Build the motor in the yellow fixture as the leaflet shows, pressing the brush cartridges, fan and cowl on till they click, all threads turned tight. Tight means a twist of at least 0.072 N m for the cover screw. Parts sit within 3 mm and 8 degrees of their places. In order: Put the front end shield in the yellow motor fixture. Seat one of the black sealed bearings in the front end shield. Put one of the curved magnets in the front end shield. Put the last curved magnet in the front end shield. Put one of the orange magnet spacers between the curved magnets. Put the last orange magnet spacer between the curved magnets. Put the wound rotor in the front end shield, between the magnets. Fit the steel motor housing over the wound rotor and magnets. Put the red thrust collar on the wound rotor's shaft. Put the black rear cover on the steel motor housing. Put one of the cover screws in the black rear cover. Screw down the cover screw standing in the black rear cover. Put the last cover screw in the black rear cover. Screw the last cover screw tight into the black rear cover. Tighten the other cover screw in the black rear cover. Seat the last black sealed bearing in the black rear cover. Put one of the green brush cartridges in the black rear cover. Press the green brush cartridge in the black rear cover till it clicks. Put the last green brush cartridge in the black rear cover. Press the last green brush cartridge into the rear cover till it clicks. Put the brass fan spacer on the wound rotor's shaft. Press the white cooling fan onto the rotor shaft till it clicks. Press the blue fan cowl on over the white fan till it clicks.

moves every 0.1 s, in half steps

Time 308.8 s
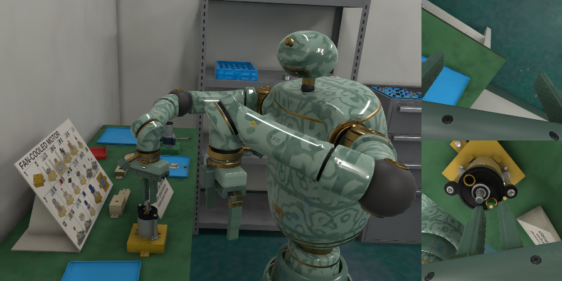C518 R461631498502600500413501549017e475574568 L510598419499600500535500406110e573560389

hold
R500498500500500500483
hold
R502500500
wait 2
R500502502
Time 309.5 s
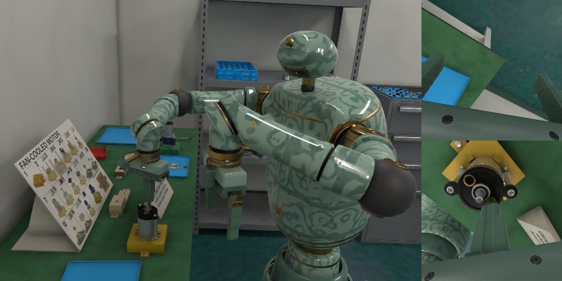C518 R460631498502600500413501549000e475574568 L510598419499600500535500406110e573560389

R500508502
R502512500
R502516500
R502520500
R502526502
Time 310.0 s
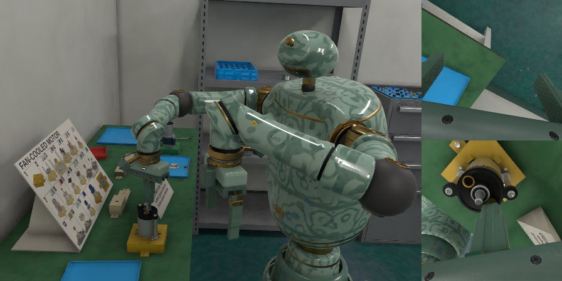C518 R460632498501600500413501549000e475575568 L510598420499600500535500406110e573560389

R502532502
R502534502
hold
hold
hold
R502526500
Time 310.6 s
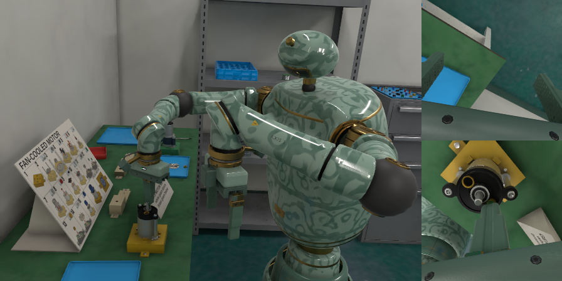C518 R460633498500600500413501549000e475575568 L510598420499600500535500406110e573561389

R502518500
R502510500
R502502500
R502498500
R502492500
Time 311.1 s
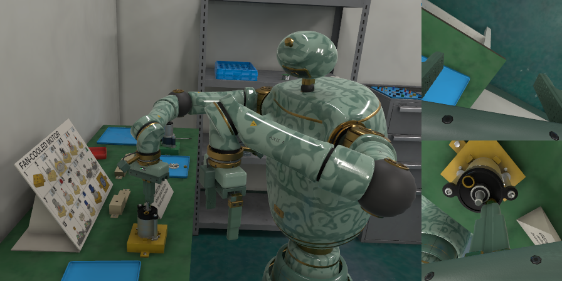C518 R460632498502600501413501549000e475575568 L510598419499600500535500406110e573561389

R502478500
R500462502
R500444508498502502500
R499434523498504502510
R493446565500514502506
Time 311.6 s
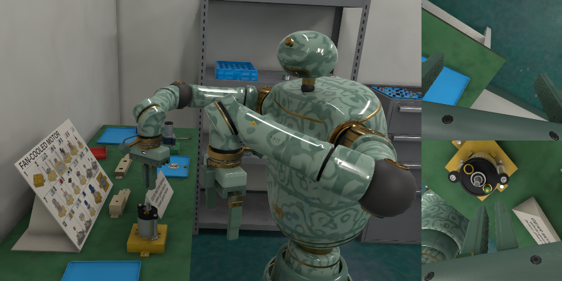C518 R460621500500600500413500550010e475568571 L510598419499600500535500406110e573560389

R488468609500524500497
R486486634500530500500
R484494638500532500504
R486500638502532498500
R488500637502532498503
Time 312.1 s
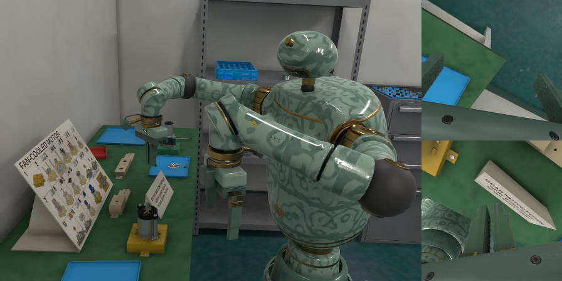C518 R456617535500600499431501572008e479566601 L510598419499600500535500406110e573561389

R489502639502532500500
R487502640502532500503
R484500638502530500500
R484500638502530500500
R486500638502532500500
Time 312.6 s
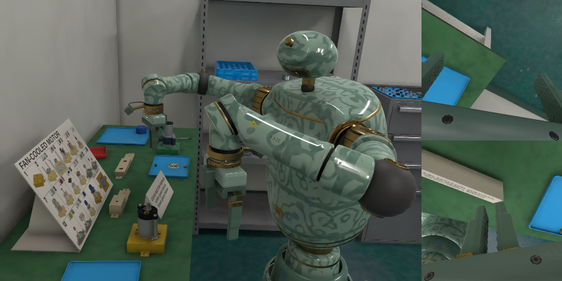C518 R453617572500600499454500589011e494568628 L510598419499600500535500406110e573561389

R486502638500532500504
R486502638500532500500
R486502638502530500500
R486508634502530500500
R486520628502528500504
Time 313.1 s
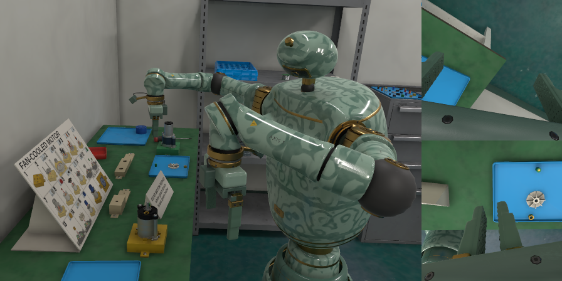C518 R449618607500600499481501598019e511570643 L510598419499600500535500406110e573561389

R488542615502526500500
R491562600502522500500
R492580577502518500500
R495590554502512502500
R497596535502508502500
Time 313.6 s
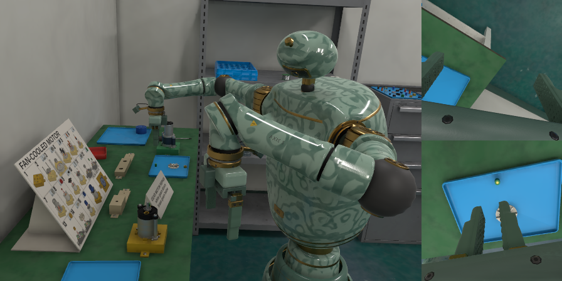C518 R447634627500600499496501600019e517573646 L510598420499600500535500406110e573561389

R498594521
R500576510500502500500
R501554504
R502528502
R502508500500500502500
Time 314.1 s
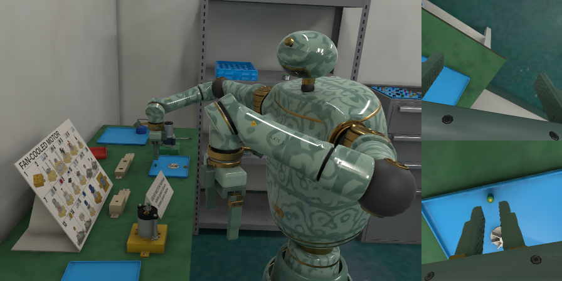C518 R447652630500600500498500600019e514576645 L510598420499600500535500406110e573560389

hold
R500498500
R500502500
R502514498
R502526498
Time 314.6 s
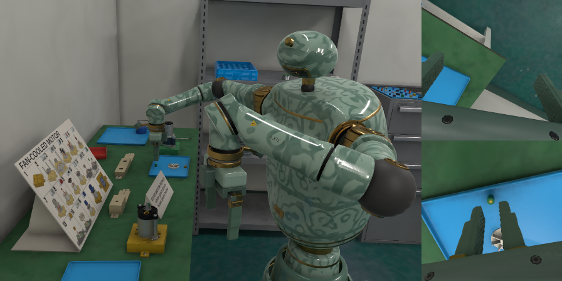C518 R447653630500600500499500600019e514576645 L510598419499600500535500406110e573560389

R502532500
R502530502
R502518500
R502506500
hold
hold
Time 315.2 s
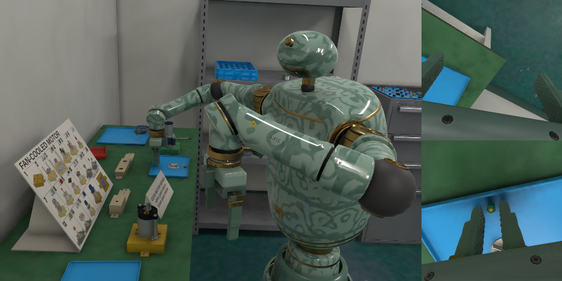C518 R447659630500600500499500600019e513577644 L510598419499600500535500406110e573560389

R500500500500500500481
hold
hold
hold
R502490500
R500472500
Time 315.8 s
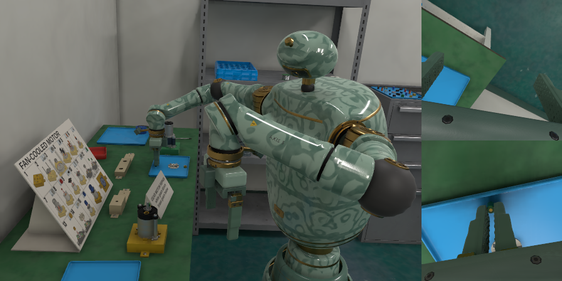C518 R447659630500600500499500600008e513577644 L510598420499600500535500406110e573561389

R500444500
R500414500
R502390500
R502376498
R502376479500504498500
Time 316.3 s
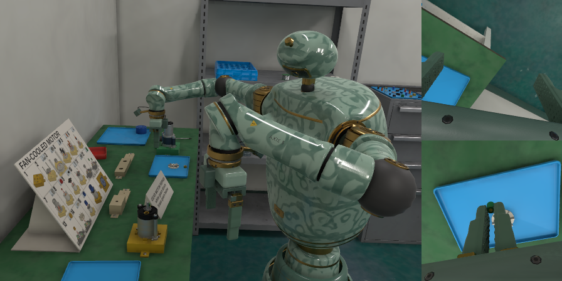C518 R447635630499600500499500600008e518573647 L510598420499600500535500406110e573560389

R505386448500512498500
R508412414502520500500
R511442389502526500500
R512468373500530498500e453488473
R513488368500532498500e448486466
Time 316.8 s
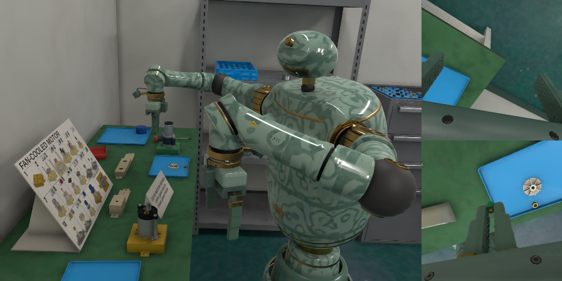C518 R449615607500600501517500598008e511571643 L510598419499600500535500406110e573560389

R513494368500532500500
R514500366498532500500
R514500366498530500500
R514500366498530500500
R514500364498532500500
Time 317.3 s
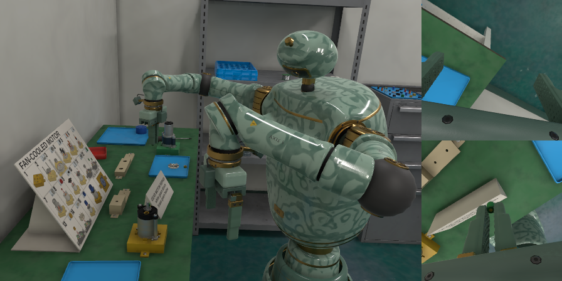C518 R452614572500600501545500589008e495570629 L510598420499600500535500406110e573560389

R514500366498532500500
R512500366498530500500
R514500366500530500500
R514500366500532500500
R513500368498532500500
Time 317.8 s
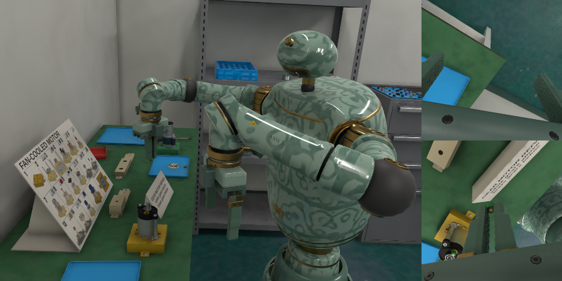C518 R456615536500600501568499573008e479571603 L510598419499600500535500406110e573560389

R513500368498532500500
R513500368498530502500
R513502370498530502500
R513506377498530502500
R511518387498526500500
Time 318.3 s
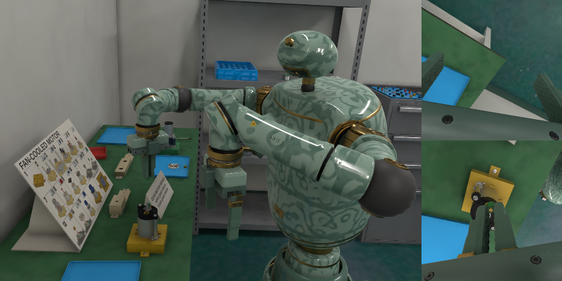C518 R459615505500600501585499553008e475573571 L510598419499600500535500406110e573560389

R509532400498524500500
R507542427498518502500
R503544465
R500536492
hold
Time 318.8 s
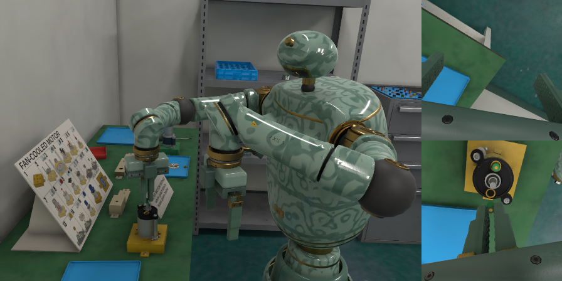C518 R460625486500600500592500540008e478578555 L510598419499600500535500406110e573560389

R498504502
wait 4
R500498502
hold
R500498502
hold
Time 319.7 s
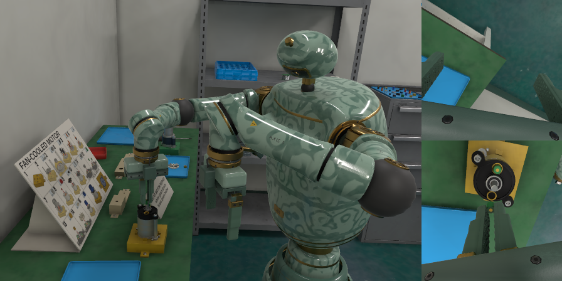C518 R460626486500600500592500540008e478579556 L510598419499600500535500406110e573560389

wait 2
R500504502498500498500
R500508502
R500510502498500498500
R502510502
R502510502
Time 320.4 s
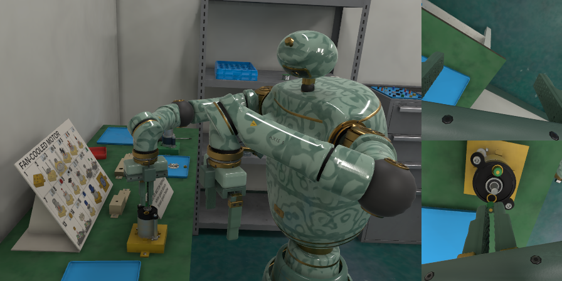C518 R460627487501600499592500540008e477581557 L510598419499600500535500406110e573560389

R502510502498500500500
R500510500
R500510500
R502510500
R502512502
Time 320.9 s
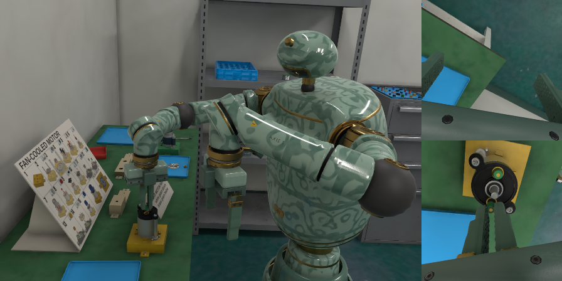C518 R460631487501600498592500540009e478583557 L510598419499600500535500406110e573560389

R502510502
R500510502
R500508500
R500506500
R500508500
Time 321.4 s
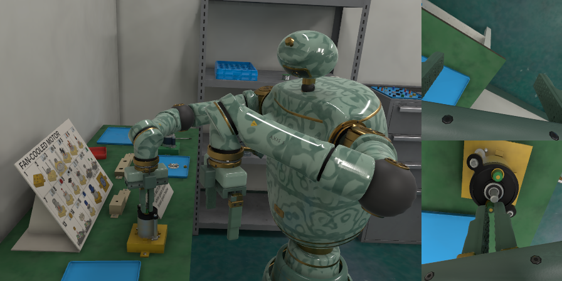C518 R460633487501600498592500540009e478584557 L510598419499600500535500406110e573560389

hold
R500500502
hold
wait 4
R500500502500500500510
R500500502500500500508
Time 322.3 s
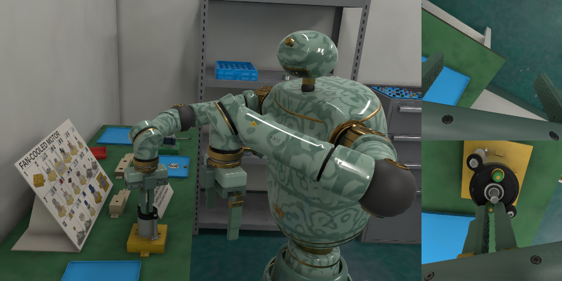C518 R460633487501600498592500540009e478585558 L510598419499600500535500406110e573560389

hold
hold
R502494500
R502486500
R502482500
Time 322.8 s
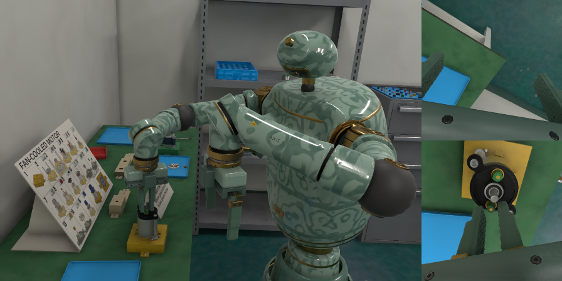C518 R460632487501600498592500540017e478584558 L510598419499600500535500406110e573560389

hold
R500496502
R500498502500500500483
hold
hold
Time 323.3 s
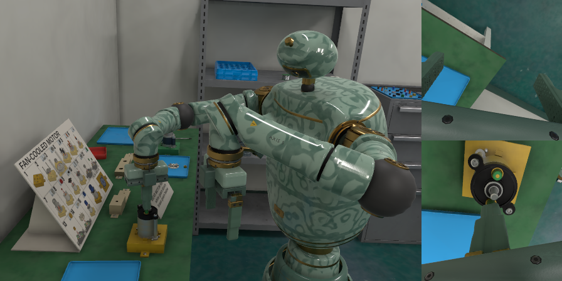C518 R460631487501600498592500540000e478583558 L510598419499600500535500406110e573560389

hold
R500500500
R500502500
R502506500
R502512500
R502514502
R500518502
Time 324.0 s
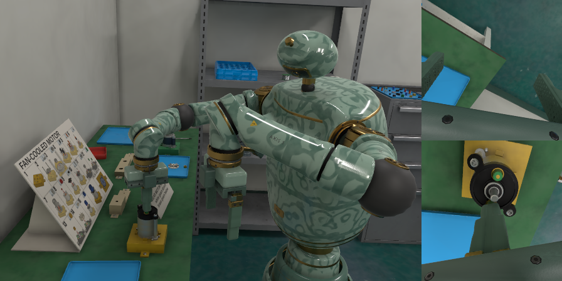C518 R460632487501600498592500540000e478584558 L510598419499600500535500406110e573560389

R500524502
R500528502
R500532502
R500534502
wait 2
R500526502
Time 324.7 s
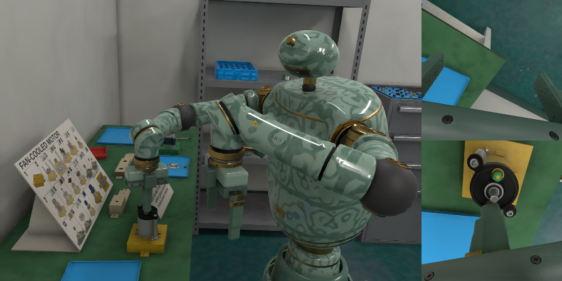C518 R460633487500600497592501540000e478584558 L510598420499600500535500406110e573561389

R500516502
R500508502
R500500502
R500496502
R500490502
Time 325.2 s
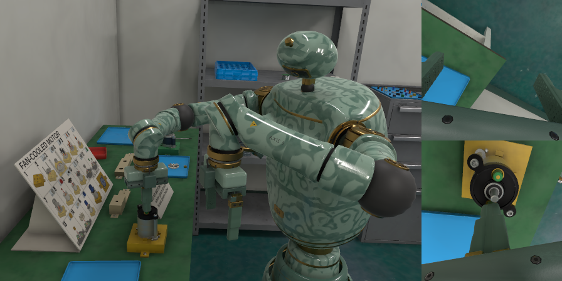C518 R460632487501600498592500540000e478584558 L510598419499600500535500406110e573561389

R502476500
R502462502
R502446508502498500500
R501436522504496501510
R506446564502486502506
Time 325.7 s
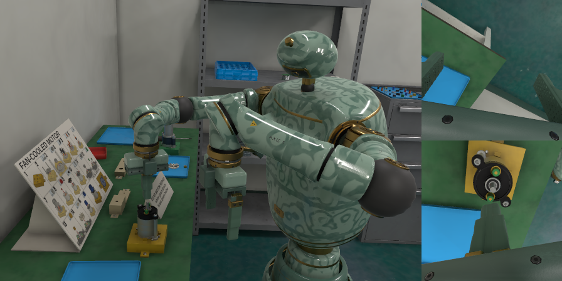C518 R460621489500600499591500541000e477576559 L510598419499600500535500406110e573560389

R513468608502476500507
R516486634502470500500
R515494638502468500500
R517498637502466498500
R517500637502468498506
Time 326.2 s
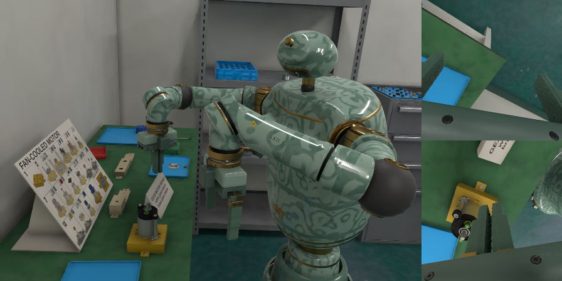C518 R464617521499600500577501563004e476573591 L510598419499600500535500406110e573560389

R517502637502468498500
R517502636502468498500
R517500636502468498500
R517500637500468500505
R515500638500468500500
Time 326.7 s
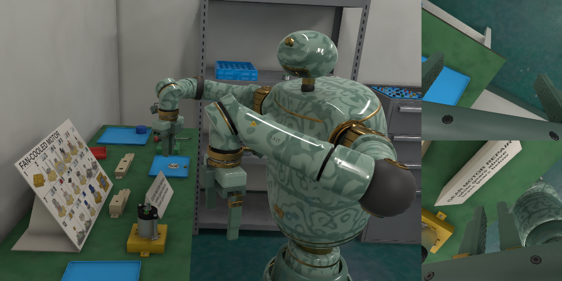C518 R468617556500600499556501583015e491572625 L510598419499600500535500406110e573560389

R515500638502468498500
R515500636502468498500
R517500636502468500505
R517500637502468500500
R515502638502468500500
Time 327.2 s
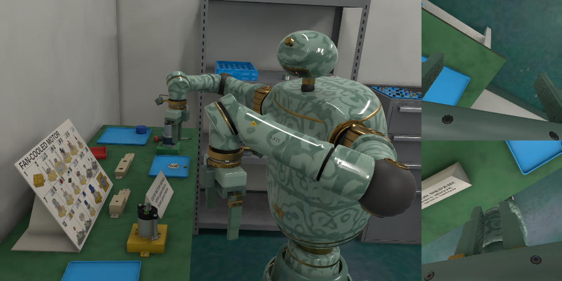C518 R472617589500600500533500594020e518571647 L510598419499600500535500406110e573560389

R514510632500468500500
R514524624500470500503
R514544612502474500500
R510564596502478500500e558504512
R507582572502484500500
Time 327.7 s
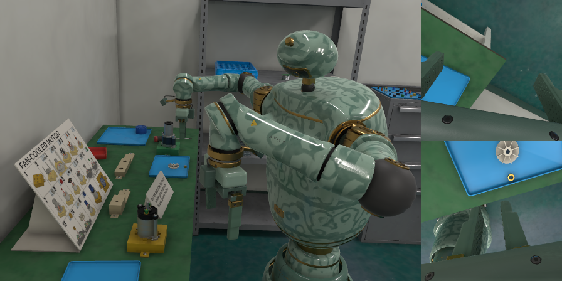C518 R476626623501600499505501600023e541571654 L510598419499600500535500406110e573560389

R507592552502488502500
R505594532500492502500
R504590518500496502500
R502574510
R501554504e489512498
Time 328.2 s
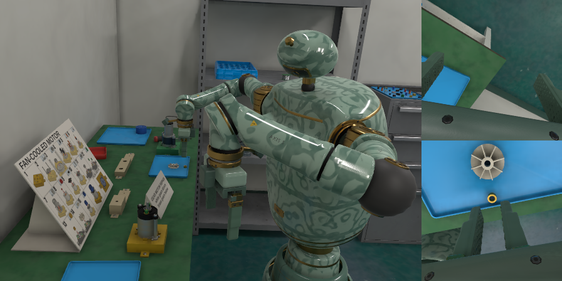C518 R477649631500600500499500600023e541572654 L510598420499600500535500406110e573560389

R500528500
hold
hold
R502498502
R502502502
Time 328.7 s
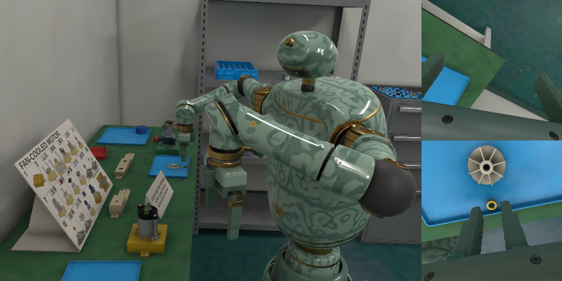C518 R477653631500600500499500600023e541574654 L510598420499600500535500406110e573561389

R504516499
R503530497
R502536498
R502534500
R502522500
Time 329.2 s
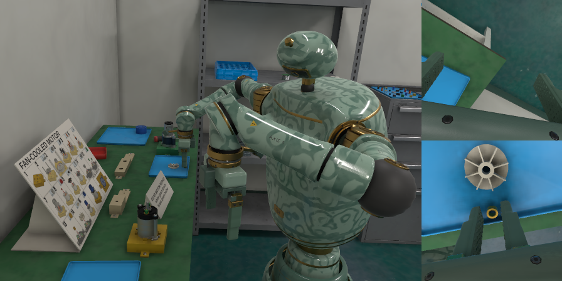C518 R477659630500600500499500600023e538574654 L510598420499600500535500406110e573561389

hold
hold
hold
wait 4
R500500500500500500487
hold
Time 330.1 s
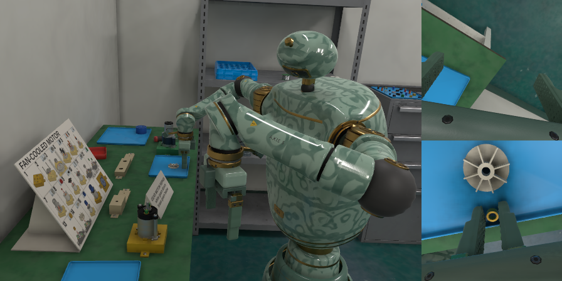C518 R477661630500600500499500600013e538574654 L510598420499600500535500406110e573561389

hold
hold
R502490500
R502474500500500500496
R500448500
R500420500
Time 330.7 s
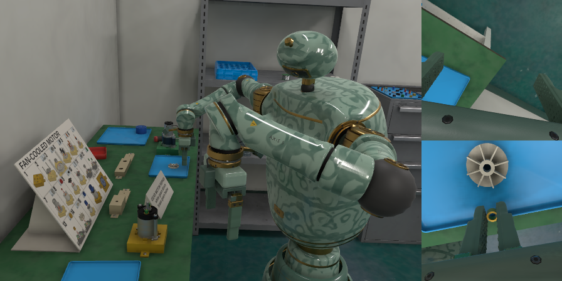C518 R477655630499600500499500600013e540573654 L510598420499600500535500406110e573561389

R502398500500500498500e528492504
R500382500e519494502
R499378484500494498500e506490501
R495386456500486498500e485488499
R492408426500476498500e460490494
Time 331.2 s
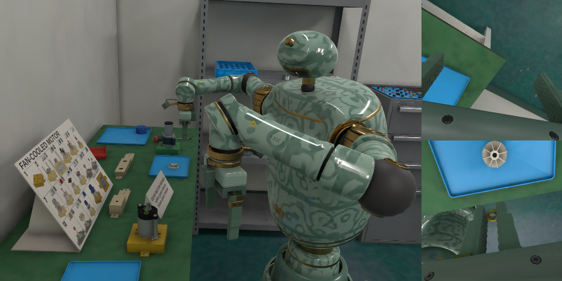C518 R477626626500600500494500600013e543571654 L510598420499600500535500406110e573560389

R489436398500468498500e432500488
R487464380500462500500
R485482372500458500500
R487494372500458498500
R487498370498458500500
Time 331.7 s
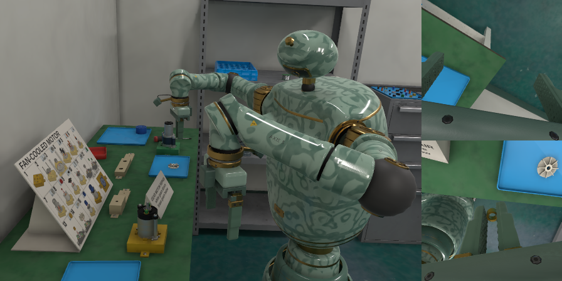C518 R473617596501600501461499592013e521571648 L510598419499600500535500406110e573560389

R487498370498460500500
R487500370498458500500
R485500372498458500500
R487500372498458500500
R487500372498460500500
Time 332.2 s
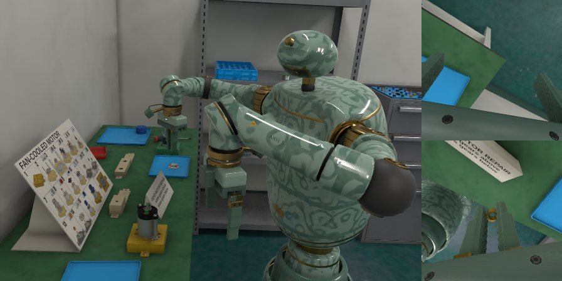C518 R470616566500600501433500574013e494573629 L510598419499600500535500406110e573560389

R485500370498458500500
R485500370498458500500
R487500370498458500500
R487500370498458500500
R485500370498458502500
